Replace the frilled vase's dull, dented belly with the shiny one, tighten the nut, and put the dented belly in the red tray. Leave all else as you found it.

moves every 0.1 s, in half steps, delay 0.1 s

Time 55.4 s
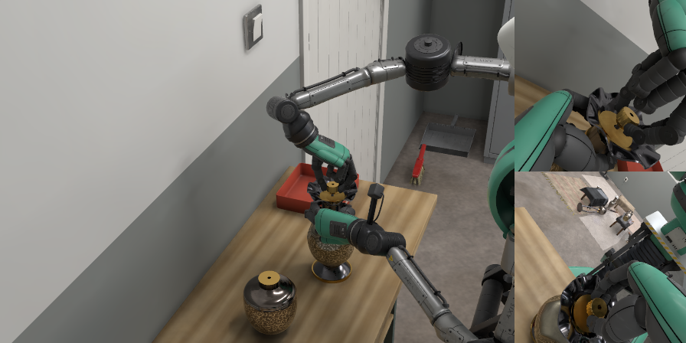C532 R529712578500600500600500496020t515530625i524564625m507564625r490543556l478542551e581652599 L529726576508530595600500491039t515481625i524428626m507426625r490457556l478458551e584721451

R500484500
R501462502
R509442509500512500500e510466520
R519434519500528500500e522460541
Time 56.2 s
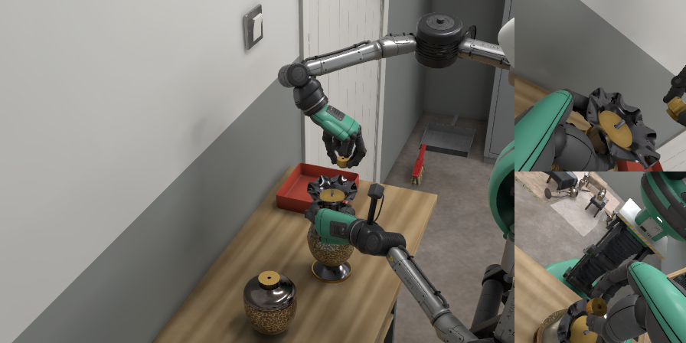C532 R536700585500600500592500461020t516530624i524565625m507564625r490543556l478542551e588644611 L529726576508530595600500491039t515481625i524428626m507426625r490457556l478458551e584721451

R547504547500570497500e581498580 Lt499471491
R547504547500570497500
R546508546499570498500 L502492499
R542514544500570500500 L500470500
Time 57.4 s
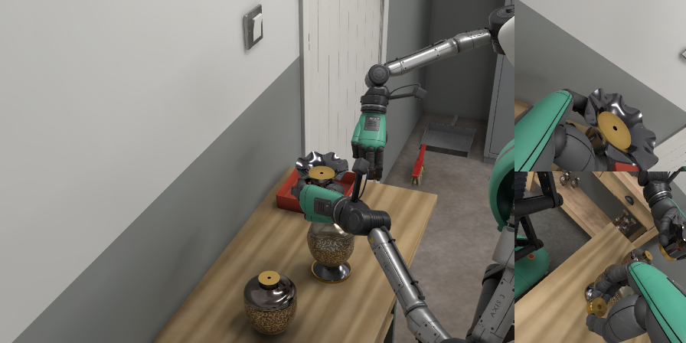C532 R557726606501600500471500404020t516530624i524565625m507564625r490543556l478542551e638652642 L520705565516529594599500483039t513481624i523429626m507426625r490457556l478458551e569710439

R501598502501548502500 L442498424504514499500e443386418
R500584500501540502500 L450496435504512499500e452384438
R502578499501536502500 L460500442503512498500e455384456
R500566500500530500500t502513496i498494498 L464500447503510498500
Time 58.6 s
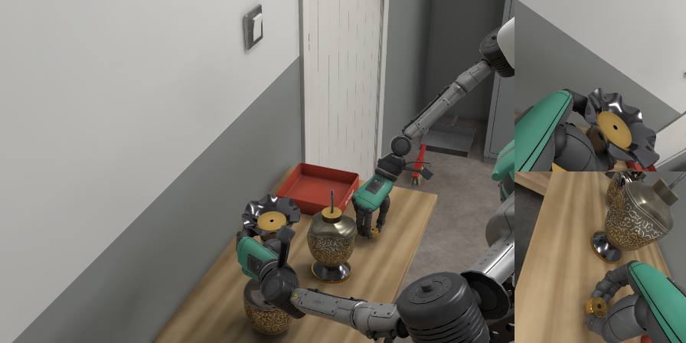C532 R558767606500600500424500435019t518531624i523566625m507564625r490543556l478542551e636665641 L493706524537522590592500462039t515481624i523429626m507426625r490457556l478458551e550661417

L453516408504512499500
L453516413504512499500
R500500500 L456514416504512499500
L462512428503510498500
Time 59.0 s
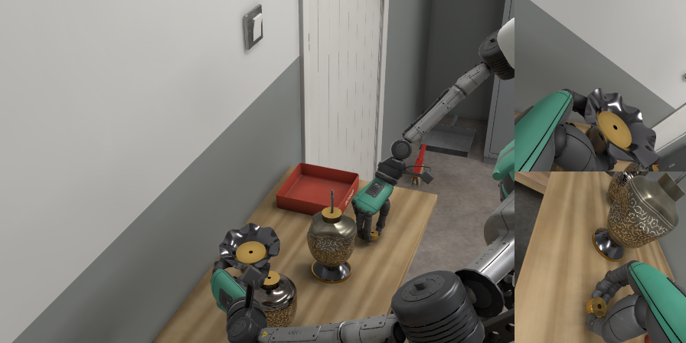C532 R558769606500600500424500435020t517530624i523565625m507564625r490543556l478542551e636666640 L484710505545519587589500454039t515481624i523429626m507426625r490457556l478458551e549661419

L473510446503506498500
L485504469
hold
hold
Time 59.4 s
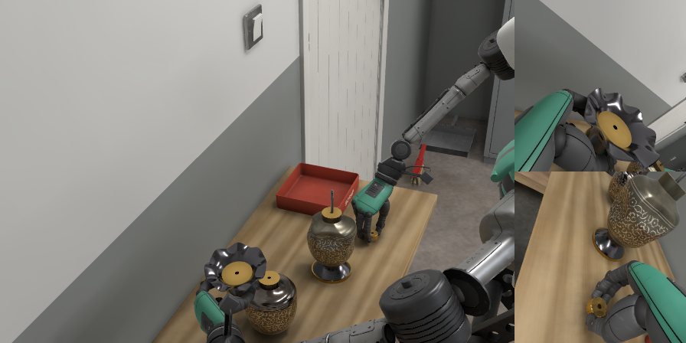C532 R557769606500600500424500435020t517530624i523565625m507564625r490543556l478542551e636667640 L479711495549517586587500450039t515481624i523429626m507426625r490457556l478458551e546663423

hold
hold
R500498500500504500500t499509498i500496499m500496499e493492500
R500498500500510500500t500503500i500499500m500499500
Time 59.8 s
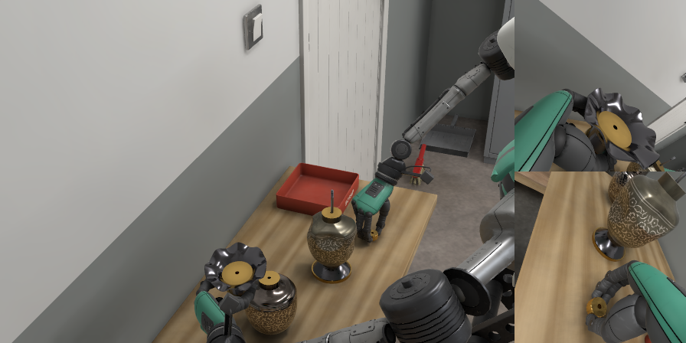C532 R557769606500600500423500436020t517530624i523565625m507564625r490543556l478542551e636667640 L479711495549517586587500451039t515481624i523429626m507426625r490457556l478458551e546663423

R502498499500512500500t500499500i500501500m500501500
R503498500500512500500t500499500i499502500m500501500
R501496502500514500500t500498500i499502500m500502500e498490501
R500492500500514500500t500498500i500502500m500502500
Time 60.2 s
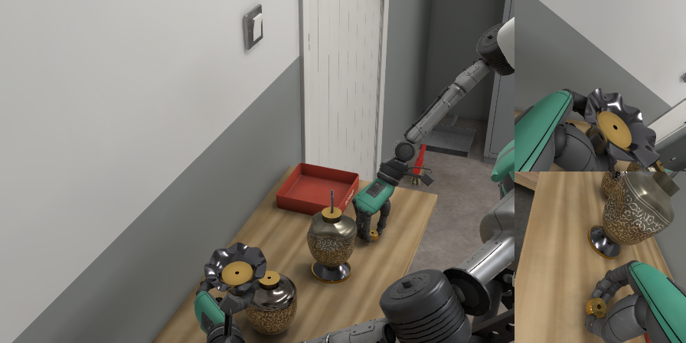C532 R558769606500600500418500442023t517528625i523567625m507566625r490543556l478542551e634664640 L479711495549517586587500451039t515481624i523429626m507426625r490457556l478458551e546663423

R502476499t500493500i500506500m500506500r500499502l500499501e511486505
R502454499t499488500i501511500m500512500r500498504l500499504e528486507
R500428500497504500500t499484500i500516500m500516500r500496505l500499503e551486509
R499408498496508501500t499484500i500515500m500515500r500498506l501499505e558480507
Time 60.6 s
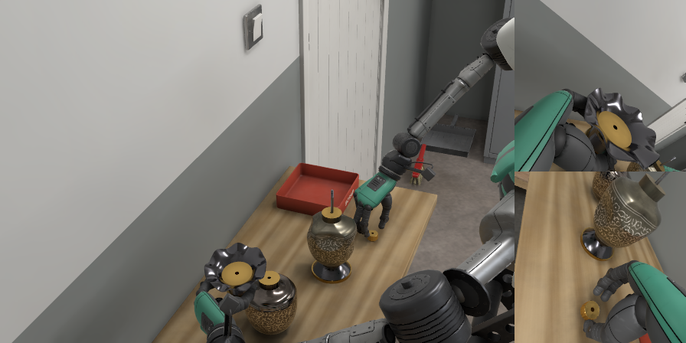C532 R558762606500600500415500447040t516520625i523576625m507575625r490542559l478541553e637661641 L479711495549517586587500451039t515481624i523429626m507426625r490457556l478458551e546664423

R501404494488520504500t499489500i500509500r500500504l500500503e558478505
R497410490480532507500r500501503l500500503
R497434485474542509500r500500502l500500502
R495456484471546508500m500501500r500500502
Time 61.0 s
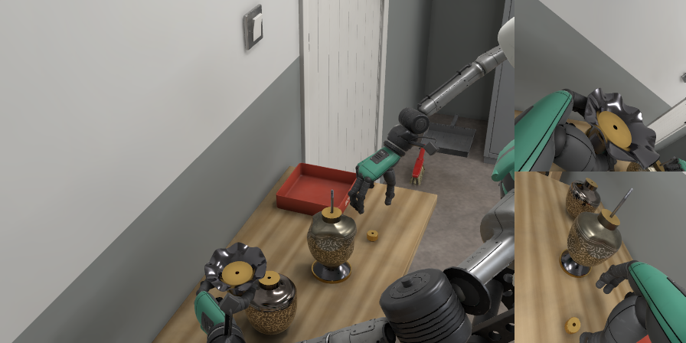C532 R557743604495599491408492462065t515507625i523587625m507587625r490541564l478540557e649657643 L479711495549517586587500451039t515481624i523429626m507426625r490457556l478458551e546663423

R497474482470548510500r500500502
R497478482470550510500l501500501
R499480481470550510500
R497480482470550510500l500499501
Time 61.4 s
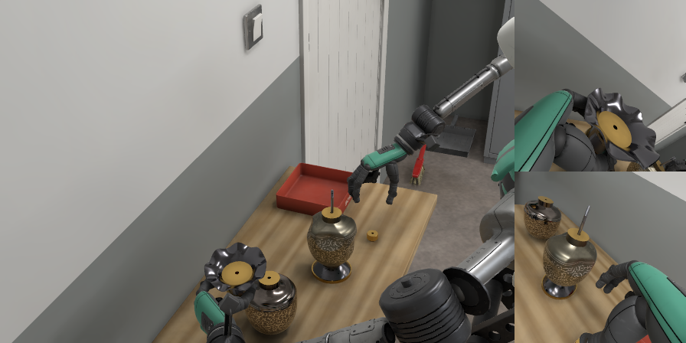C532 R555738600482595475402481498066t515506625i523587625m507587625r490541566l479540559e657659642 L479711496549517586587500451039t515481624i523429626m507426625r490457556l478458551e546663423

R497480482471550511500l500499501
R496478481471550511500
R496478481471550511500
R496480481471550511500
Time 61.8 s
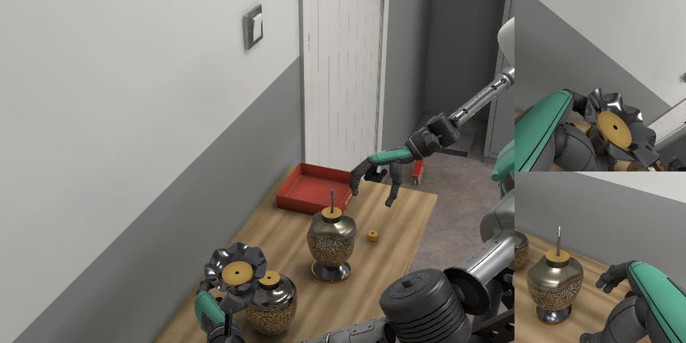C532 R554733595465587465409478536066t515506625i523587625m507587625r490541566l479539560e662663640 L479711495549517586587500451039t515481624i523429626m507426625r490457556l478458551e546663423

R497480480469550512500
R496480478469550512500
R496480478471550511500e472530498
R497480475470548510500
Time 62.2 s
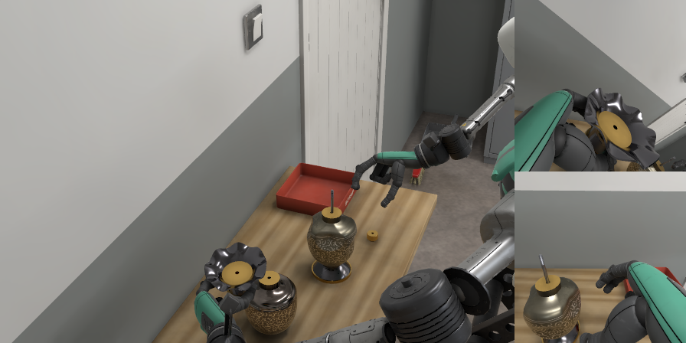C532 R553728591445575464430482569066t515506625i523587625m507587625r490541566l479539560e661668640 L479711495549517586587500451039t515481624i523429626m507426625r490457556l478458551e546663423

R495480476471548511500
R492484476471548508500
R472490471476544508500
R450498469480536507500
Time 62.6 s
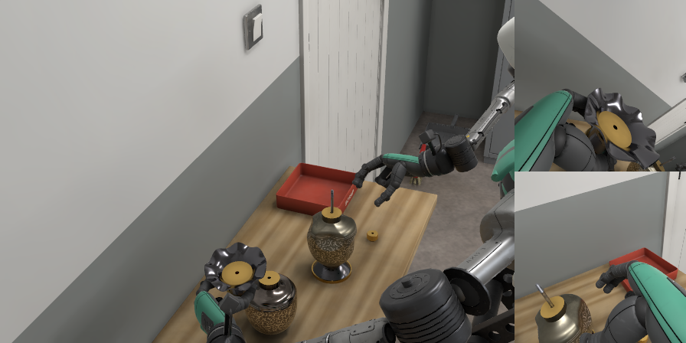C532 R550724587429564471458494591066t515506625i523587625m507587625r490541566l479539560e653677638 L479711495549517586587500451039t515481624i523429626m507426625r490457556l478458551e546663423

R446504473488520504500e426550473
R455506483496508501500
R474504492
R493502498500500500500
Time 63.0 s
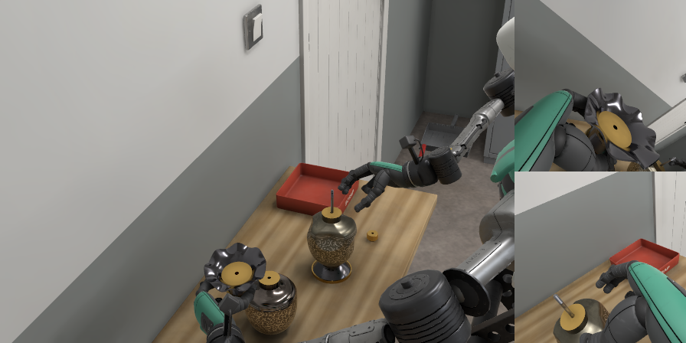C532 R540725582424560476470500596066t515506625i523587625m507587625r490541566l479539560e639688633 L479711495549517586587500451039t515481624i523429626m507426625r490457556l478458551e546663423

hold
hold
R500500500 L500500500500502500500
Rt500498500i499503500m499495499
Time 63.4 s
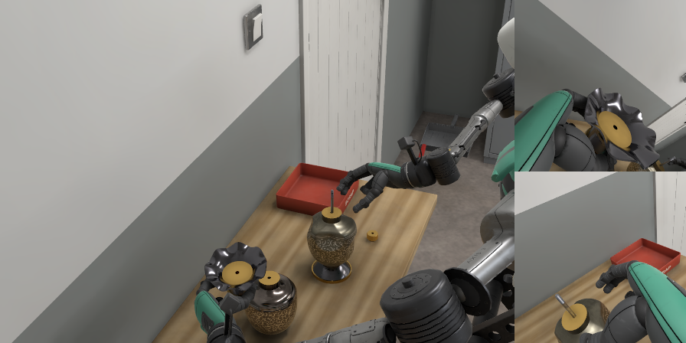C532 R540725582424560476470500596066t515506625i523587625m507587625r490541566l479539560e638688633 L479711495549517586587500451039t515481624i523429626m507426625r490457556l478458551e546663423

Rt500493500i497509500m498479491
Rt500486499i494515499m499460469
Rt500484498i493515498m500464460
Rm502479461
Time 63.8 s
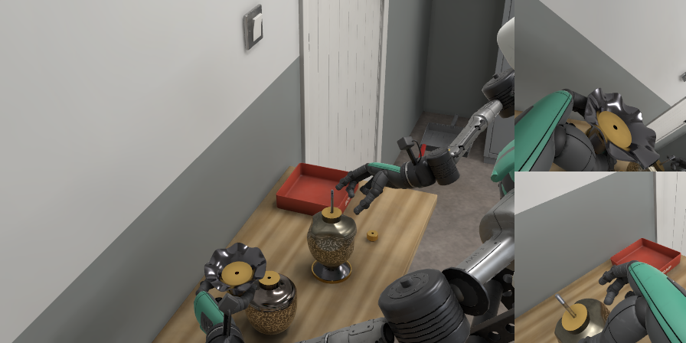C532 R540725582424560476470500596066t515497624i519599625m505555606r490541566l479539560e638688633 L479711495549517585587500450039t515481624i523429626m507426625r490457556l478458551e546664423

Rt500494499m501494478
hold
Rm500500497
hold
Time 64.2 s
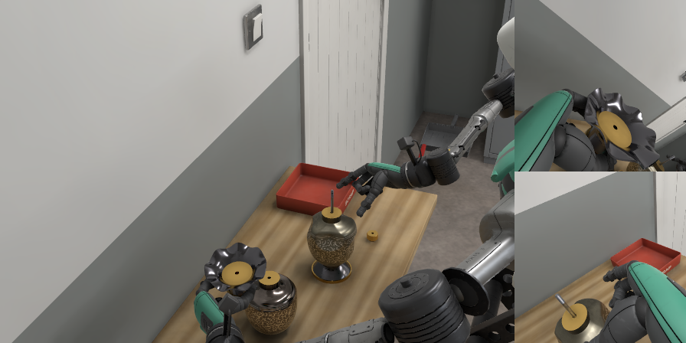C532 R540725582424560476470500595072t515488623i515606624m506544575r490541566l479539560e638688632 L479711495549517585587500450039t515481624i523429626m507426625r490457556l478458551e546664423

Rm500500499
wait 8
R484510492t500509502i500489502
R468520486t500515502i500484502
R459526481t500515501i500484501
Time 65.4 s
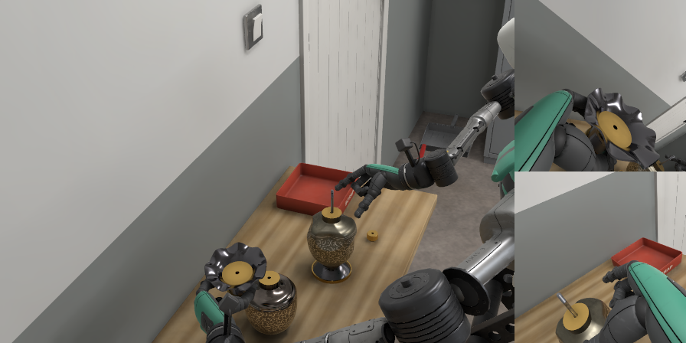C532 R538726581424560476470500595065t515492624i515600625m506544575r490541566l479539560e637689632 L479711495549517585587500450039t515481624i523429626m507426625r490457556l478458551e546664423

R461524481t500511500i500488500
R472520486t500508499i500496500
R481512491t500504500i500496500
Rt500504500
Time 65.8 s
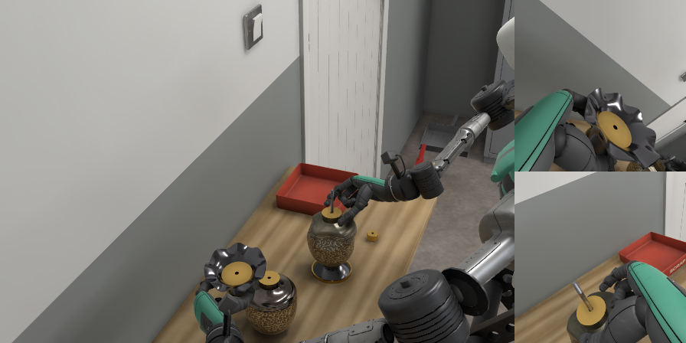C532 R531731578424560476470500595043t515507624i515586625m506544575r490541566l479539560e631694627 L479711495549517585587500450039t515481624i523429626m507426625r490457556l478458551e546664423

R497500500t500503500i500495500m500500499
Rt500501500i500499500m500500499
Rt500502500i500497500
Ri500497500m500500501
Rt500507500i500492500m500500501
Rt500511500i500488500
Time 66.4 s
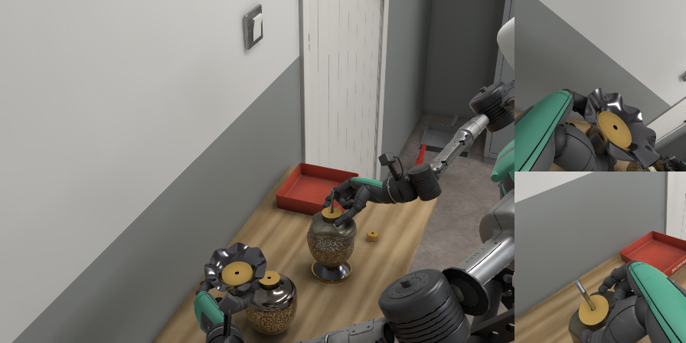C532 R530731577424560476470500595037t515510625i515581625m506544574r490541566l479539560e630694627 L479711495549517585587500450039t515481624i523429626m507426625r490457556l478458551e546664423

Rt500511500i500488500
Rt500502500
Rt500504499i500496499m500500499l500500499
Rt501513498i501488497m500500497r500500497l501500497
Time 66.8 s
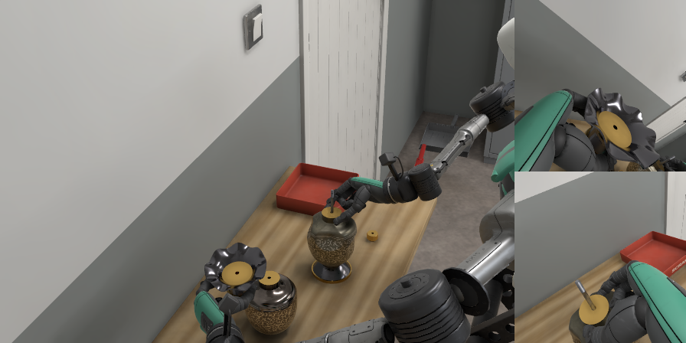C532 R530731577424560476470500595027t515516625i515572626m506544575r490541566l479539560e630694627 L479711495549517585587500450039t515481624i523429626m507426625r490457556l478458551e546664423

Rt501522495i502482494
Rm500500497r500500497
Rt502524494i503479494m500500497r500500497l501500497
R500496500t502523495m500500497
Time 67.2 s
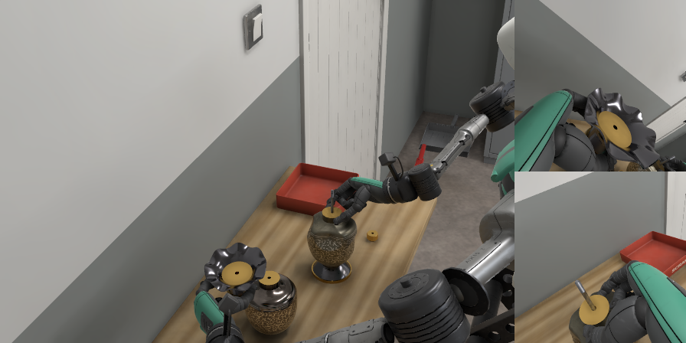C532 R530731577424560476470500595025t515518624i515571625m506544572r490540563l479539557e630694627 L479711495549517585587500450039t515481624i523429626m507426625r490457556l478458551e546664423

R500478500m500500497r500500497e495490506
R500454500t501523495m500500497r500500497l500500498e493482510
R502428499e492476513
R503412500t502523495m500500497r500501497l500501498e491474511
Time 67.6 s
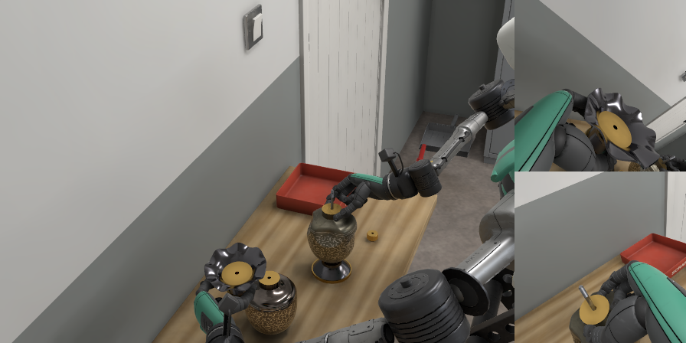C532 R530728577424560476470500595025t515518624i515571625m506544568r490540560l479539554e629693628 L479711495549517585587500450039t515481624i523429626m507426625r490457556l478458551e546664423

R501406502e487474512
R500406500m500500497l500501499e484474512
R500406500m500501498r499501499l500501499e480474510
R500404500e479470508
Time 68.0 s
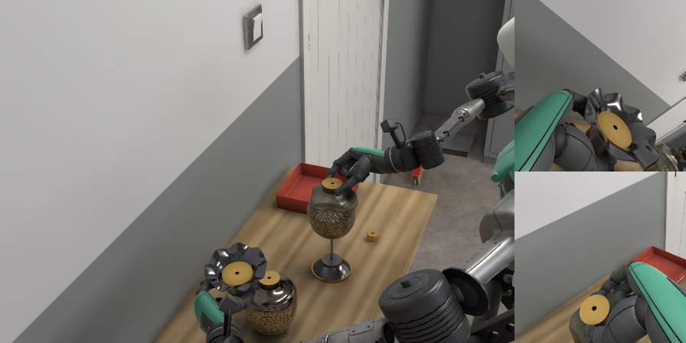C532 R530710578424560477471500596025t514518624i515571625m506544565r491541557l479540552e627687630 L479711495549517585587500450039t515481624i523429626m507426625r490457556l478458551e546664423

R502406499e476470505
R502404499t503523495m500501499r500501499l500501499e475470503
R502406499e472470503
R501410504e474470502
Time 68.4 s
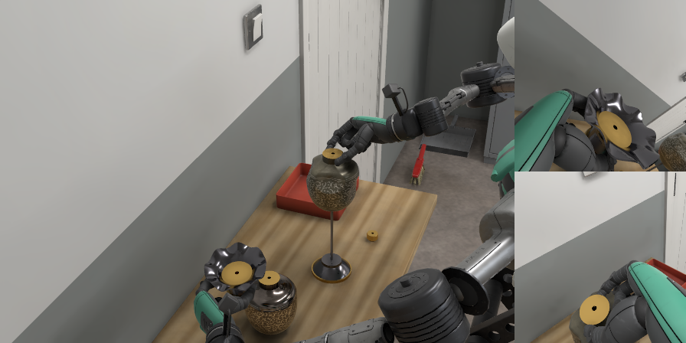C532 R530690577424560477471500596025t514518624i515571625m506545563r490542557l479541551e622681631 L479711495549517585587500450039t515481624i523429626m507426625r490457556l478458551e546663423

R499426526500504500500e491472509
R499448553498510501500e512474516
R499476583500516500500e537480523 Lt502471492
R499498600500520500500e551486525
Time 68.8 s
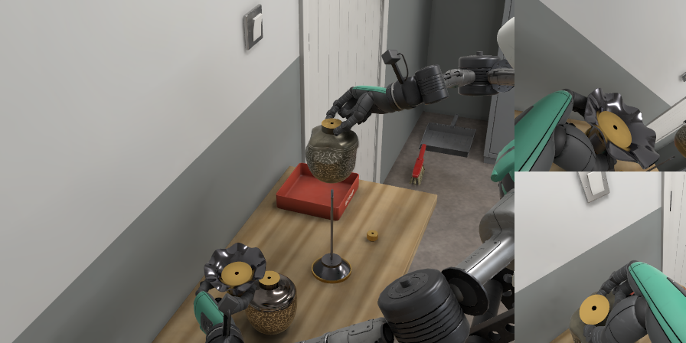C532 R530675583423560479474500596026t515518624i516571625m506546562r490542556l478542551e620675633 L479711495549517585587500450039t515481624i523429626m507426625r490457556l478458551e546663423

R499506607501522502500e555488521
R500512604501522502500e551490519
R497514604500522500500e546490516
R497522601500520500500e543492511
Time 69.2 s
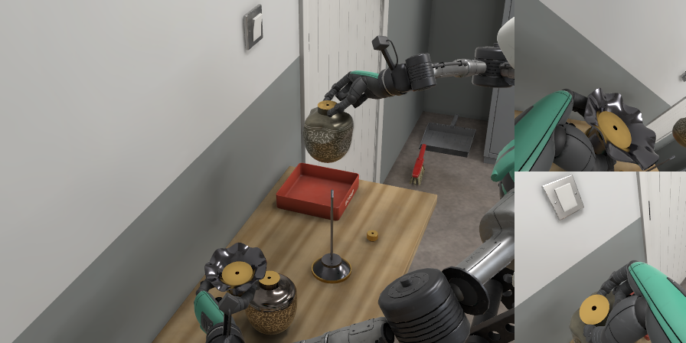C532 R529676604421560490488500599026t515518624i516571625m506546562r490542556l478542551e630673638 L479711496549517585587500450039t514481624i523429626m507426625r490457556l478458551e546664423

R498532598500520500500e541496509
R500544594500520500500e534500505
R501556589500518500500
R500566582500516500500
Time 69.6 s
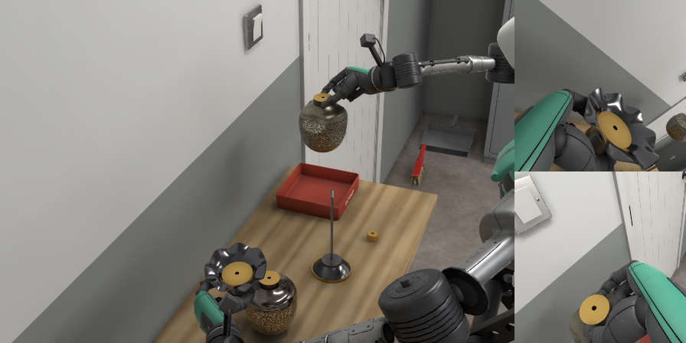C532 R528683625420560501502500600026t515518624i516571625m506546562r490542556l478542551e638672639 L479711495549517585587500450039t514481624i523429626m507426625r490457556l478458551e546664423

R500574574500516500500
R498580566501514502500
R499586560501514502500
R500590554500512500500e500520493
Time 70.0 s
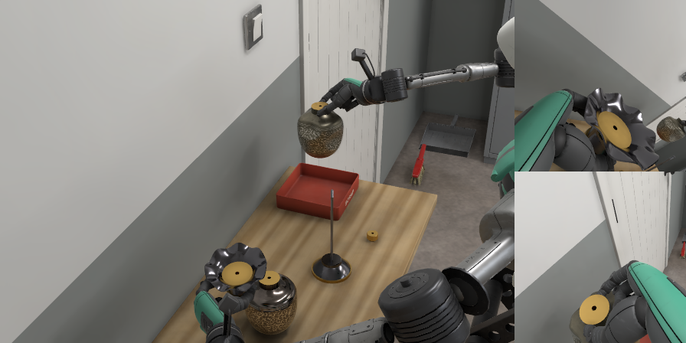C532 R528698641421560510512500599026t515518624i516571625m506546562r490542556l478542551e643675639 L479711496549517585587500450039t514481624i523429626m507426625r490457556l478458551e546664423

R499588550500510500500e495518494
R500582544500510500500e491520491
R500566534500508500500
R501546522500506500500
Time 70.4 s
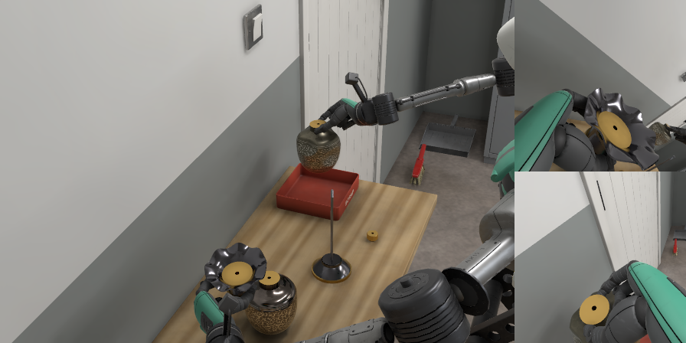C532 R527716652422560516520500598026t515518624i516571625m506546562r490542556l478542551e642679637 L479711496549517585587500450039t514481624i523429626m507426625r490457556l478458551e546664423

R503522510 Lt504471492
R501506502
hold
hold
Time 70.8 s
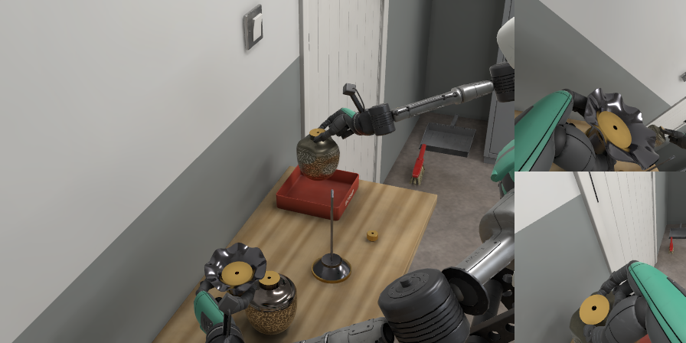C532 R527723655422560518522500597026t515518624i516571625m506546562r490542556l478542551e641681636 L479711496549517585587500450039t515481624i523429626m507426625r490457556l478458551e546664423

hold
hold
R502496499
hold
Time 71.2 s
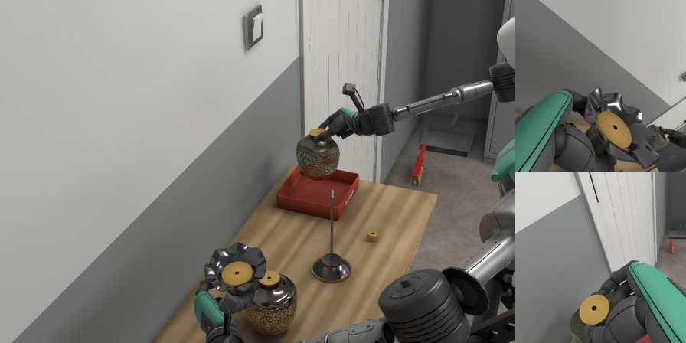C532 R527723655422560518522500597026t515518624i516571625m506546562r490542556l478542551e641681636 L479711496549517585587500450039t515481624i523429626m507426625r490457556l478458551e546664423

hold
hold
R502516499
R502534499
